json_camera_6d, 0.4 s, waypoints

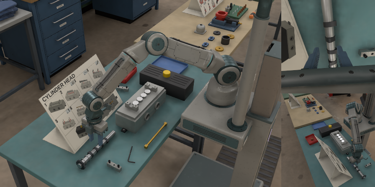R -201 213 1492, -2 81 58, 84 33 -43, 41. Camera 1144, 0 -79 -61
{"arm": {"position": [-0.201, 0.213, 1.492], "rotation": [0.545, -0.482, 0.686, 0.838, 0.331, -0.433], "gripper": 0.041}}

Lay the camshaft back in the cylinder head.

{"arm": {"position": [-0.193, 0.244, 1.509], "rotation": [0.526, -0.479, 0.702, 0.833, 0.459, -0.310], "gripper": 0.041}}
